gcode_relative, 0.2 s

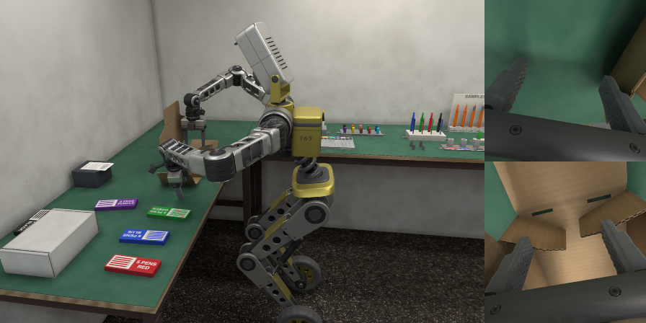R 457 -156 843, 2 0 -100, -100 1 -2, 73. L 400 224 798, 0 -40 -92, 14 -91 40, 77. Base. Camera -62 1448 1432, 16 -91 -38, -99 -17 -3

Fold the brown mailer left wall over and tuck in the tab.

T1 G91 G1 X0.0 Y0.0 Z0.0 A0.0 B0.0 C0.0 S72.9
T2 G91 G1 X-3.7 Y-28.1 Z7.1 A-11.6 B2.5 C3.4 S77.4
